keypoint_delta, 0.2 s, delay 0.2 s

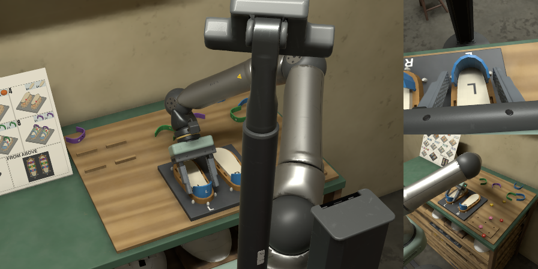R -6 1081 1204, 26 72 -64, -92 -2 -40, 63. Base. Camera 1141, 0 61 80, 100 1 0

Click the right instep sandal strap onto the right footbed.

R500487500500501500500500500
